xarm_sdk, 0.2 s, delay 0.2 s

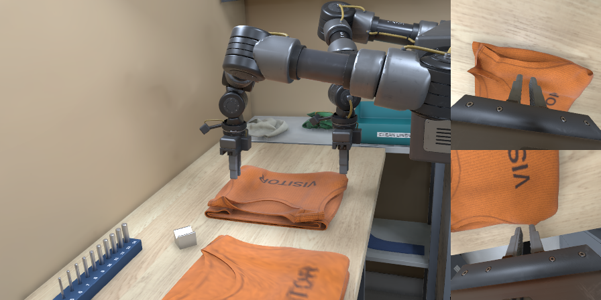R 336 14 984, 0 0 -100, 20 -98 0, 15. L 607 155 982, 5 1 -100, 20 -98 0, 15. Base. Camera -75 1183 1470, 54 -78 -32, -84 -54 -8
right.set_servo_cartesian([336.0, 14.2, 984.2, -179.8, 0.0, 11.4])
right.set_gripper_position(118)
left.set_servo_cartesian([607.1, 154.8, 981.7, 179.9, -3.2, 11.5])
left.set_gripper_position(119)
base.move(0.0, 0.0, 0.0)

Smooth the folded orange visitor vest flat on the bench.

right.set_servo_cartesian([336.0, 14.2, 984.0, -179.8, -0.1, 11.4])
left.set_servo_cartesian([590.4, 202.9, 980.3, 179.9, -3.0, 11.6])
